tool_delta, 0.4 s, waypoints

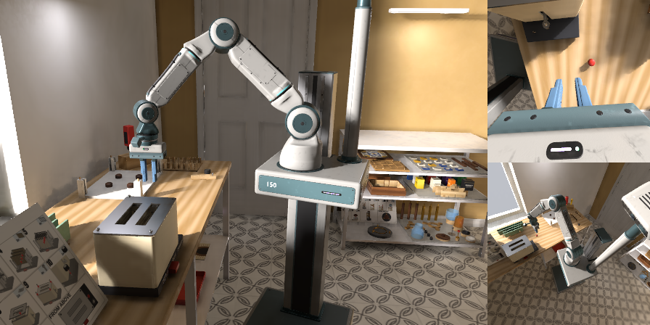R -311 423 1218, 0 100 0, -100 0 6, 22. Base. Camera 623, 0 29 96, 100 -1 0

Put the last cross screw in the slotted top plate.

R354469525500500500500 B500500500
